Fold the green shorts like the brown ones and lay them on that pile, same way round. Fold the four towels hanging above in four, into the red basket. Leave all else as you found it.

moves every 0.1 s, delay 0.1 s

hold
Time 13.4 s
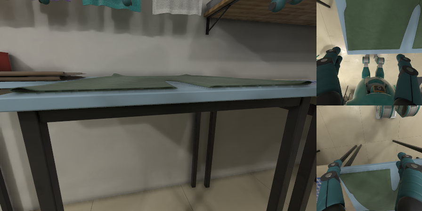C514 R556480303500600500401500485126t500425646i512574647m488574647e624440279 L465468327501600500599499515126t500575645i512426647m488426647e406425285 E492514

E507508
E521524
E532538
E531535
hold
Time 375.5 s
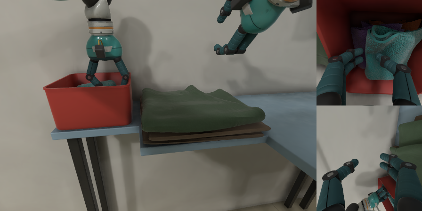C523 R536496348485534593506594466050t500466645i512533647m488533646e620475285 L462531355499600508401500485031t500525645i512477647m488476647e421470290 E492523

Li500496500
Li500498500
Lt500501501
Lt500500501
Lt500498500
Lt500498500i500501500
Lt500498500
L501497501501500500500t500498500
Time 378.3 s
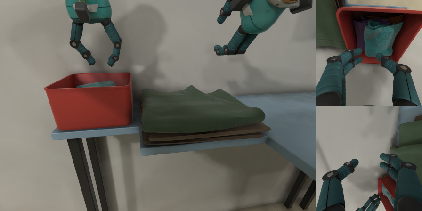C523 R537496348485534593506594466050t500466645i512533647m488533646e620475285 L460509351495595530401500484032t500525646i512476647m488476647e408457284 E492523

R499500500 L503498498503505505500
R498500500 L503498498503506506500
R498500500 L503498497503507507500
R498500500 L504497497503507508500
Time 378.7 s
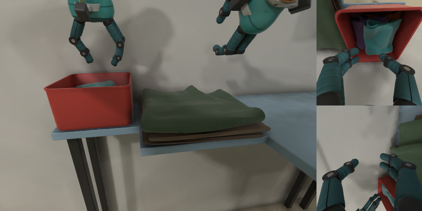C523 R536496348485534593506594466050t500466645i512533647m488533646e619476286 L461508350490593535401492492049t500534646i512467647m488467647e409456284 E492523

R498500499 L504497497504507508500
R498500499 L504497497504508508500
R497500500 L504497496504508509500
R497500500 L505497496504509509500
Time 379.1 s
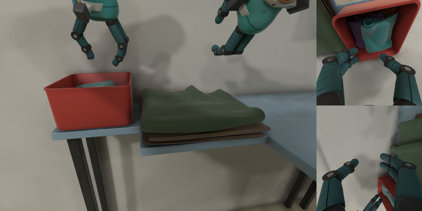C523 R535496347485534593506594466050t500466645i512533647m488533646e618477286 L462507349483589542402480503050t500534646i512467647m488467647e411454285 E492523

R497500500 L505496496504510510500
R497500499 L505496496505510510500e504490500
R497500499 L505497495505510510500
R497500500 L505496496505510510500
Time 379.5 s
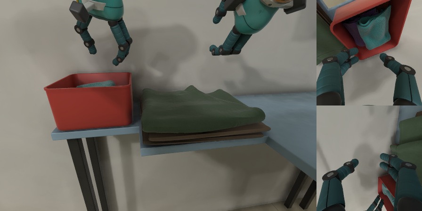C523 R533496347485534593506594466050t500466645i512533647m488533646e617477288 L464505347476583550408464515050t500534646i512467647m488467647e413450285 E492523

R497499500 L506496496505510511500
R497500500 L506496495505510511500
R497500499 L505496495505510511500
R497500499 L505497495505511511500
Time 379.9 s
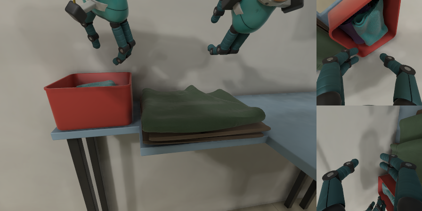C523 R532496347485534593506594466050t500466645i512533647m488533646e616478288 L466503346472576559417451524050t500534646i512467647m488467647e415448285 E492523

R497500499 L505496495505511511500
R497500500 L505496495505511511500
R497500500 L505496496505510511500
R496500500 L505497496505510511500
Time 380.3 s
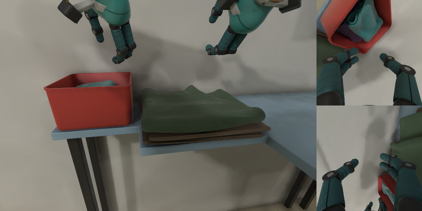C523 R531496347485534593506594466050t500466645i512533647m488533646e615479289 L468502344471566569431435533050t500534646i512467647m488467647e416446285 E492523

R496500500 L505497495505511511500
R497500499 L504497495505510511500
R498500499 L504496496505510511500
R498501500 L504496496505510510500
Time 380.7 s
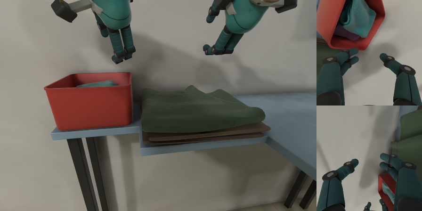C523 R529496346485534593506594466050t500466645i512533647m488533646e613480291 L471500342472555579451421538050t500534646i512467647m488467647e419443286 E492523

R497501500 L504497496505509509500
R497500499 L504498496504508509500
R497500499 L504497497504508509500
R497500500 L503497497504508509500
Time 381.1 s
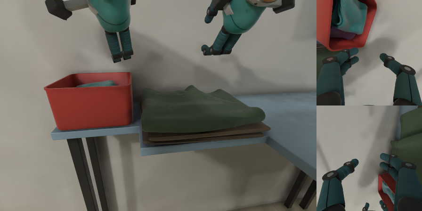C523 R528496346485534593506594466050t500466645i512533647m488533646e612480292 L472498341476546586469413538050t500534646i512467647m488467647e420442285 E492523

R498500500 L503498497504508508500
R498500500 L503498497503508507500
R498500500 L503497497503507507500
R498500500 L502497497503506506500
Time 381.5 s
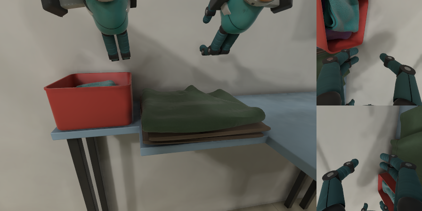C523 R527496346485534593506594466050t500466645i512533647m488533646e611481292 L474497340481539590484408536050t500534646i512467647m488467647e420440285 E492523

L502499498503505506500
R499500500 L502499498502504505500
R499500500 L502499499501503503500
hold
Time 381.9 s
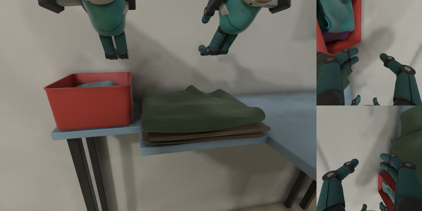C523 R527496346485534593506594466050t500466645i512533647m488533646e610481293 L475496339485534593494406534050t500534646i512467647m488467647e420439285 E492523

hold
hold
B499498500
B496494500
B491489500
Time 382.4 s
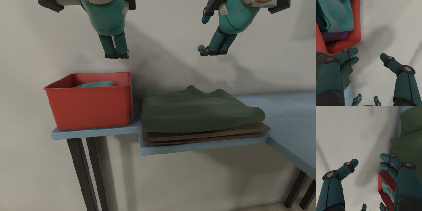C523 R526496346485534593506594466050t500466645i512533647m488533646e611481292 L475496339485534593495406534050t500534646i512467647m488467647e421439284 E492523

B486483500
B482477499
L501499499 B479473499
B476469499
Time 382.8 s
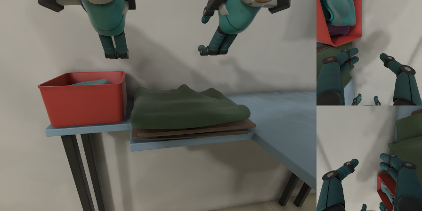C523 R526496346485534593506594466050t500466645i512533647m488533646e612481292 L475496339486534593495406534050t500534646i512467647m488467647e422439284 E492523

B474467500
B472465500
B473465499
B473465499
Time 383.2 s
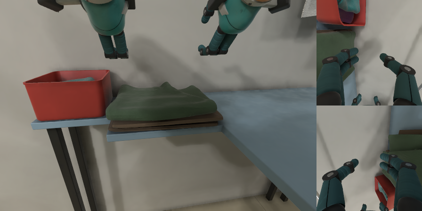C523 R526496346485534593506594466050t500466645i512533647m488533646e610481293 L475496339485534593495406534050t500534646i512467647m488467647e420439285 E492523

B474467499
B477470499
B480474499
B483479500
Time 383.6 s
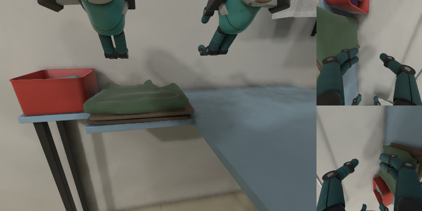C523 R526496346485534593506594467050t500466645i512533647m488533646e610481293 L475495339485534593495406534050t500534646i512467647m488467647e420439285 E491523

B487484500
B491489500
B496495500
B499498500
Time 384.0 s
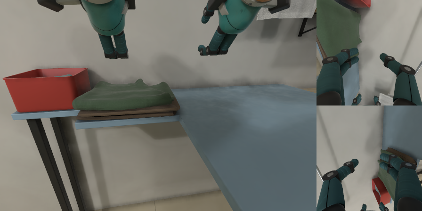C523 R526496346485534593506594467050t500466645i512533647m488533646e610481293 L475495339485534593495406534050t500534646i512467647m488467647e420439285 E491523

B501497500
B501494500
B500491500
B499488500
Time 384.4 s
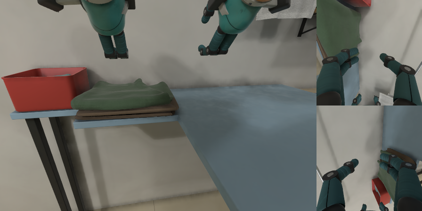C523 R526496346485534593506594466050t500466645i512533647m488533646e610481293 L475496339485534593495406534050t500534646i512467647m488467647e420439285 E492523

B499485500
B500482500
B500480500
B500478500
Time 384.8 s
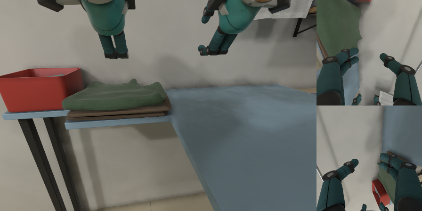C523 R526496346485534593506594466050t500466645i512533647m488533646e611481293 L475496339485534593495406534050t500534646i512467647m488467647e421439285 E492523

B500476500
B500473500
B500471500
B500469500
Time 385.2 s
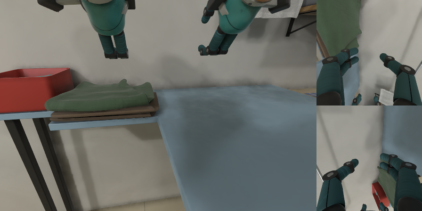C523 R526496346485534593506594466050t500466645i512533647m488533646e610481293 L475496339485534593495406534050t500534646i512467647m488467647e420439285 E492523

B500468499
B500467499
B500465500
B500463500
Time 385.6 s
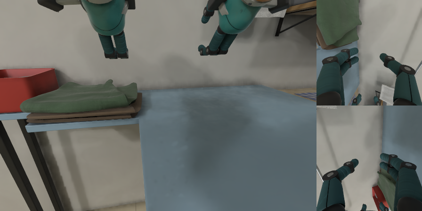C523 R526496346485534593506594466050t500466645i512533647m488533646e612481293 L475496339485534593495406534050t500534646i512467647m488467647e422439285 E492523

B500462500
B500462500
B500461500
B500461500
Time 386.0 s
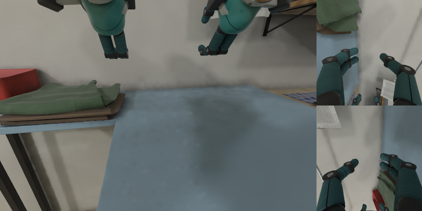C523 R526496346485534593506594466050t500466645i512533647m488533646e612481293 L475496339485534593495406534050t500534646i512467647m488467647e422439285 E492523

B500460500
B500460500
B500460500
B500461500
